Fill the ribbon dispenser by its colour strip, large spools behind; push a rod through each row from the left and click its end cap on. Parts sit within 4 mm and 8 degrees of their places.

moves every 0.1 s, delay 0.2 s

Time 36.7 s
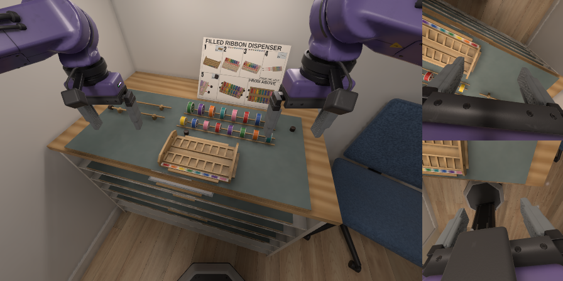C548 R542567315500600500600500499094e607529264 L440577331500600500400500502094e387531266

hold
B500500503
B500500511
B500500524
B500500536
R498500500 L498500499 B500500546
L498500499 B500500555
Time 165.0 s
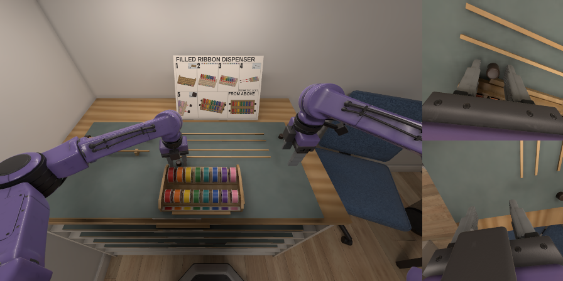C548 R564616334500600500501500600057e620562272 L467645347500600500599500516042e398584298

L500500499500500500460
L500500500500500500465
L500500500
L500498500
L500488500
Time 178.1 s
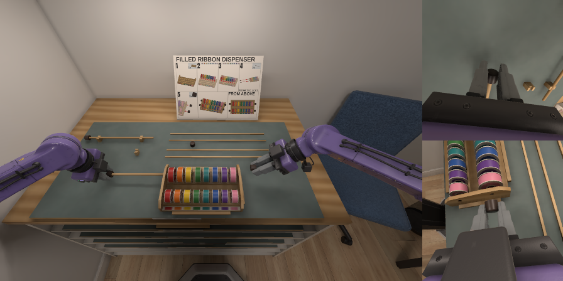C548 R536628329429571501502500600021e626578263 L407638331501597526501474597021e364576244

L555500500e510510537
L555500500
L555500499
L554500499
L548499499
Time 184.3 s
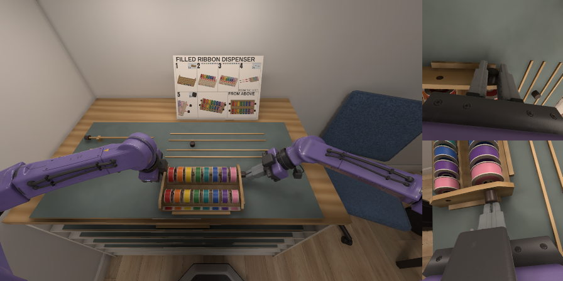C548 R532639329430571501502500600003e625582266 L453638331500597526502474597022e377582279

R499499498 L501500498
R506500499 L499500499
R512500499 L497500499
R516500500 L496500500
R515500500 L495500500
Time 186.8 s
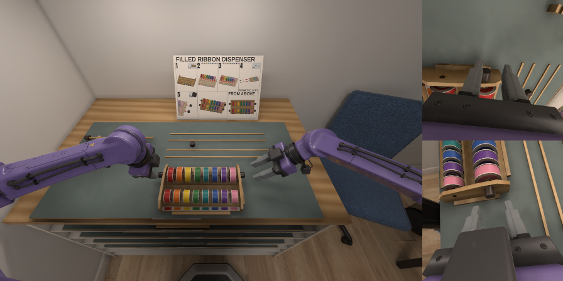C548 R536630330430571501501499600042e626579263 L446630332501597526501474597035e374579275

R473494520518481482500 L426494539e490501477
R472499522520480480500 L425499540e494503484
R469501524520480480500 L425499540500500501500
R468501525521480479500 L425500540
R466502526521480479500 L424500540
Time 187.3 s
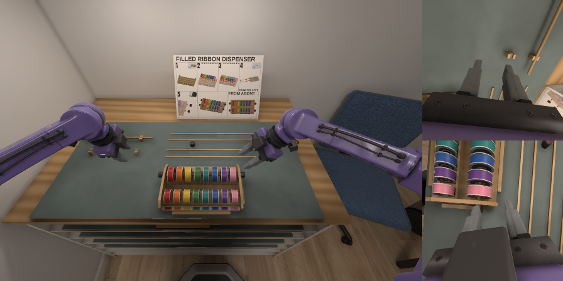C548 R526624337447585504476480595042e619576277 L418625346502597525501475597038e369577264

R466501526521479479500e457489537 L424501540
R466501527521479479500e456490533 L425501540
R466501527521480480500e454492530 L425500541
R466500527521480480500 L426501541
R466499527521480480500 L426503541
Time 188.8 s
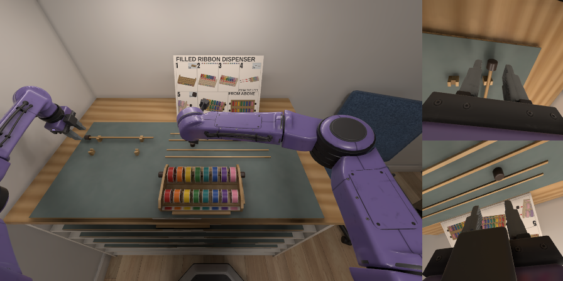C548 R485624370500578563401491512042e564567307 L360633378501597526501474597038e381581283

R488528508e484515500
Re493512500
R498510501 L501499500
hold
hold
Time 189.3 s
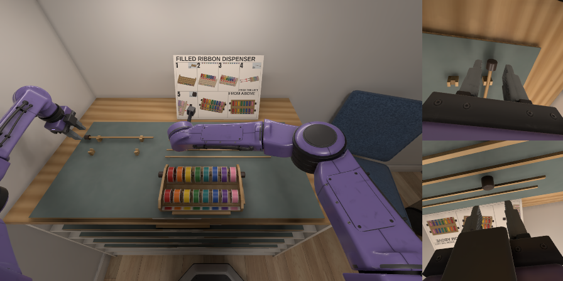C548 R479632374501571570400500502042e555572307 L360633378501597526501474597038e381581283

R501501500
hold
hold
R501501500
R502501500
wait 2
R501500500
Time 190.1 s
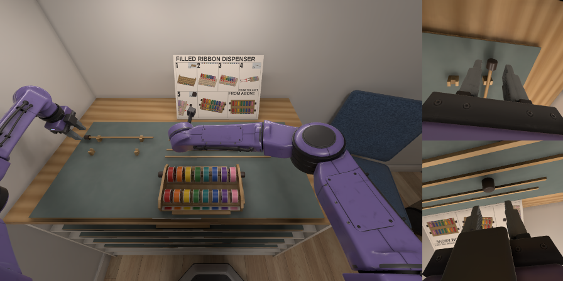C548 R479633375501571570400500502042e555572308 L360632379501597526501474597038e381581283

hold
hold
R500510500 L500510503
R500519500 L500519505
R499525500 L500524506
R499522501 L499522506
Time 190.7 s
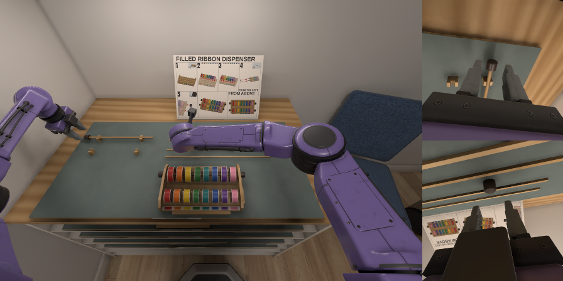C548 R480634375501571570400500502042e555573308 L360634379501597526501474597038e381581283

R500517500 L499517504500500501500
R500512500 L500512503
Re499507500
hold
hold
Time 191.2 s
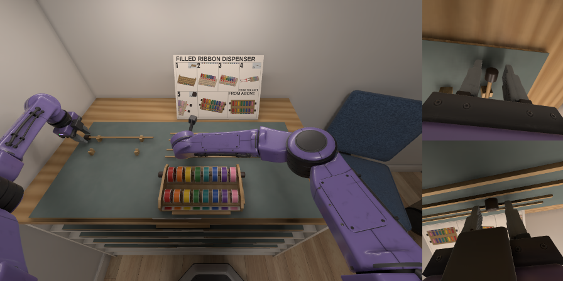C548 R479642375501571570400500502042e553576307 L360641381500597525502475597038e384584286

hold
hold
R500500499500499500460 L500500500500500500462
R500500499500499500460
R500500500500500500472
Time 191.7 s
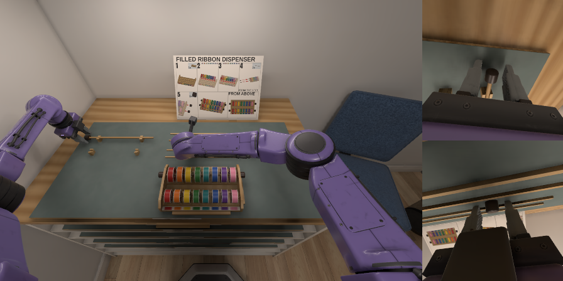C548 R479643375501571570400500502041e553578307 L360642381500597526502474597038e384584287

hold
R500498500 L501498500
R500489499 L501490500
R501478499 L500480500
R501472500e506486500 L500475500
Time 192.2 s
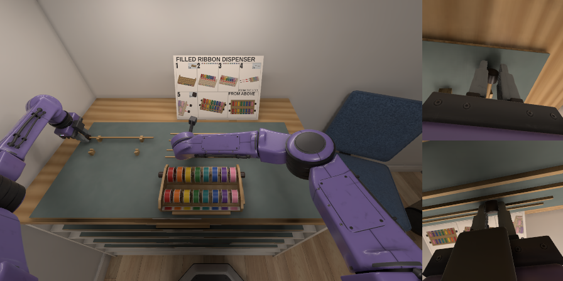C548 R479643375501571570400500502021e553578307 L360642381500597525502475597021e384584287

R501472500e506488500 L500476499
R500481500 L500484499
L500491500
hold
hold
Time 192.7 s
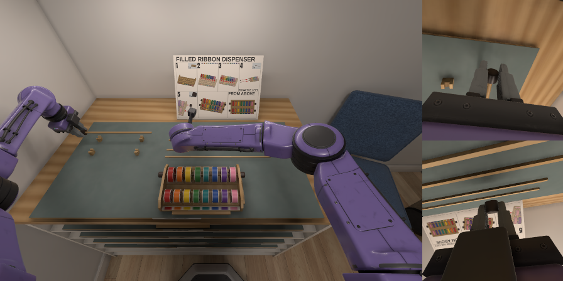C548 R479633375501571570400500501021e555573308 L360634381500597526502474597021e383581286

hold
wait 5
R503482496 L504500483498500500500
R507467493 L508500466497500500500
R513463486496505504500e520481499 L511501448495500500500
R518472479490510509500e524486499 L514501438493500499500
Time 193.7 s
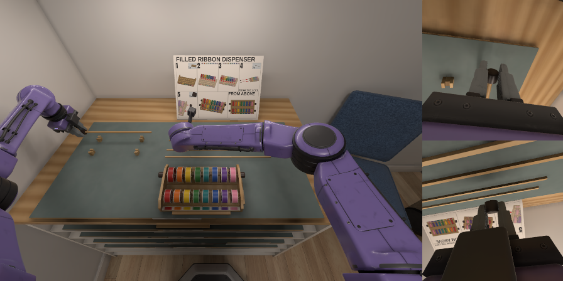C548 R479632374501571570400500502021e555572307 L361634380500597525502475597021e383581285

R523485474485515514500 L516502434492500499500
R527494472482518518500 L516503434492500499500
R531500468480519519500 L516503433492500499500
R533502464480520520500e545499493 L516503433492500499500
R534502461479520520500e548501490 L516502432491500499500
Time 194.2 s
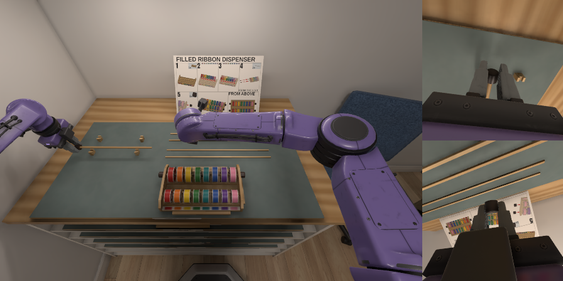C548 R487622367500579561402487516021e566566307 L365634357499598518502482598021e369579264

R534502460479521520500e549502487 L516502433491500499500
R534502461478521520500e549503484 L516502433491500499500
R533501461479521520500e551505480 L516502435492500499500
R533501461479520520500e552508476 L516504441493500499500
R533501461479520520500e552511472 L516507451494500499500e502491467
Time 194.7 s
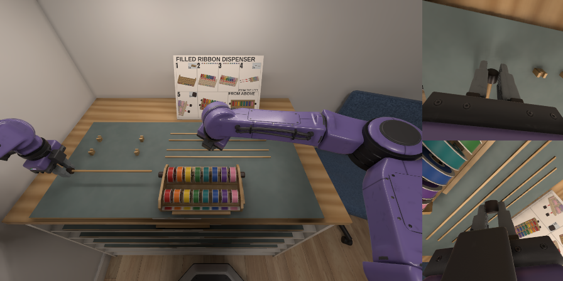C548 R500622351488592538418470548021e585565302 L371635330499600508501492600021e364575243

R533501461478520520500e553513467 L515510467
R533500462478520520500 L514511482
R532500463479520521500
R532499463479520521500 L505505497499500500500
R532499462479520520500
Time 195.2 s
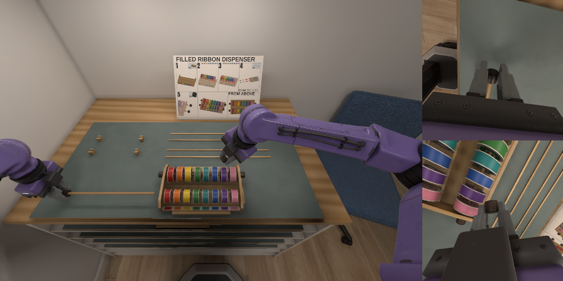C548 R513622336469594518445467577021e606569291 L377638312500600501501499600021e364572230

R532498463479520520500
R530498465479520520500
R528498467479520520500
R525501471480519519500
R522505475482517517500
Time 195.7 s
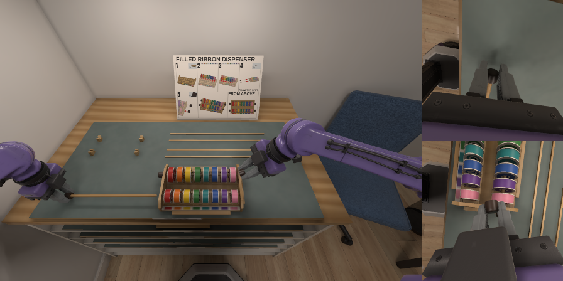C548 R525622322448586506474478594021e624574269 L378639311500600500501500600021e364572230

R518516480487512512500
R515525485
R509522491
hold
R502505499
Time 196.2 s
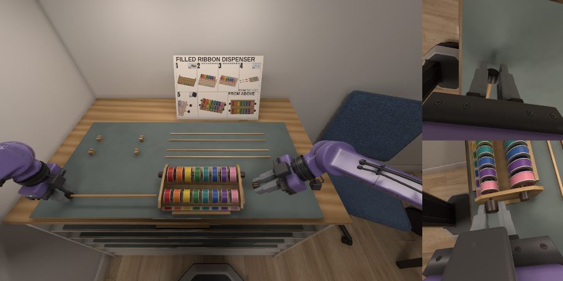C548 R534625311430571501501500600021e631577250 L378639312500600500501500600021e364572230

hold
hold
hold
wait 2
L499500500
hold
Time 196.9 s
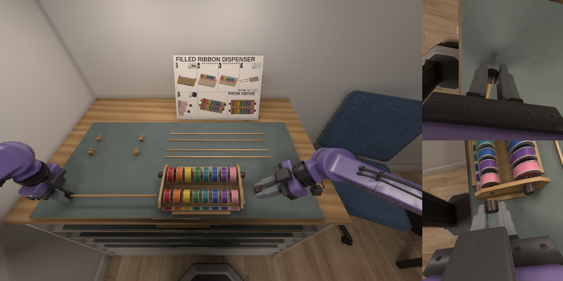C548 R536629309430571501501500600021e631577248 L378639311500600500501500600021e364572230

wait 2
L504500500
L509499500500500501500
L511499501
L511499501
L509500500
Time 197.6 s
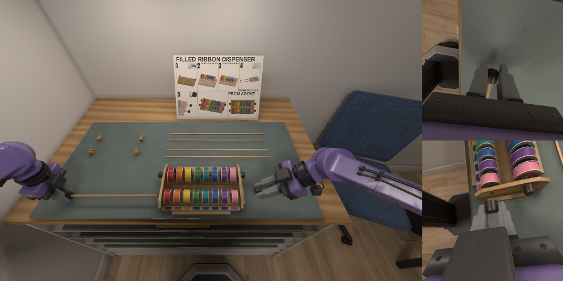C548 R536629310430571501501500600021e631577248 L379639311500600500501500600021e364572230

L507500500
L505500500
L503500500
hold
hold
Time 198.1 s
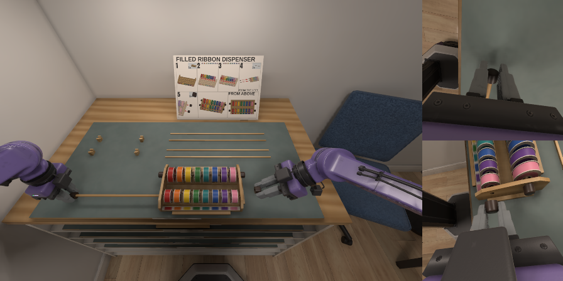C548 R536629310430571501501500600021e631577248 L383639312499600500501500600021e364573231

hold
L509500500
L519500500
L533500500
L544500500
L551500499
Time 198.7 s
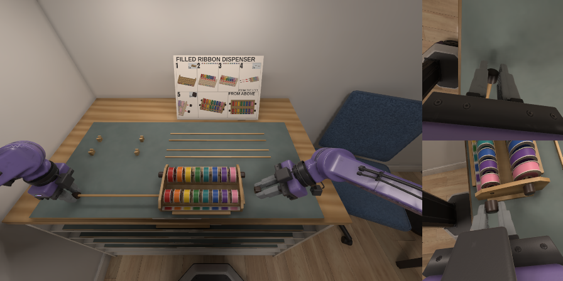C548 R536629310430571501501500600021e631577249 L385639312499600500501500600021e364573231

L554500499
L554500499
L555500499
L555500499
L555499499500501499500
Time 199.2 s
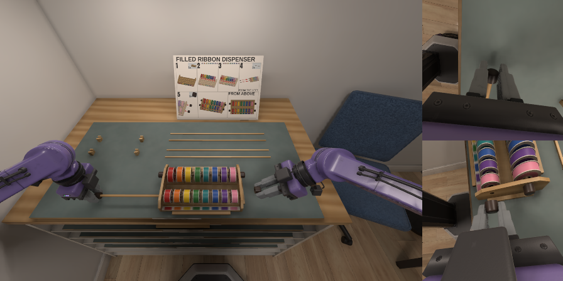C548 R536629310430571501501500600021e631577248 L405639311499600500501500600021e364575239

L555499500
L555499500e510513542
L555500499
L554500499
L548500500
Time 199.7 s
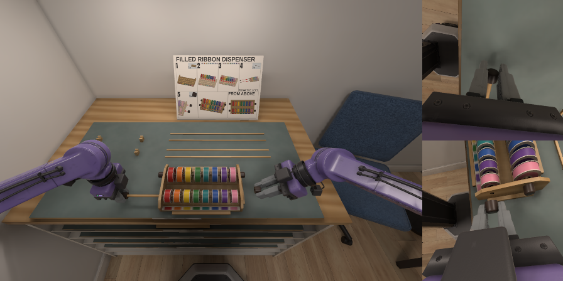C548 R536629310430571501501500600021e631577248 L427639311499600500502500600021e366578255

L540500500
L532500500
L525500499
L519500499
L514499499
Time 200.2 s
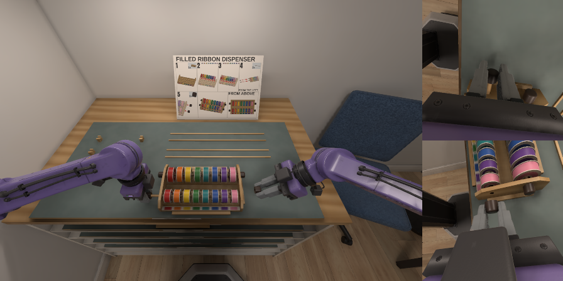C548 R536629309430571501501500600021e631577248 L446639311499600500502500600021e372582271

L510499500
L507500500
hold
hold
hold
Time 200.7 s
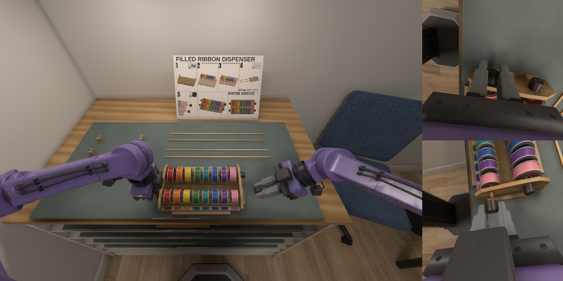C548 R536629309430571501501500600021e631577248 L452639310499600500502500600021e376583276

hold
R499511500
R498523500500500501500
R496530499
R495529500
R492521499
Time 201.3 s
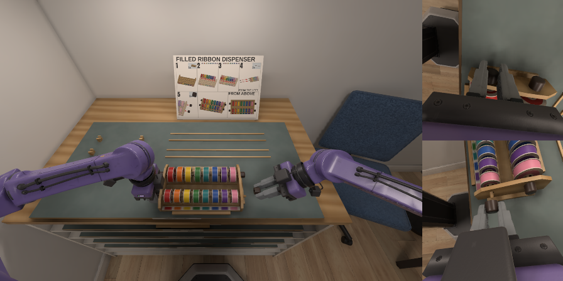C548 R535632310430571500501500600021e631578249 L452639310499600500502500600021e376583277

R490512500
R489505500
R490502500
R491500500
R492500500
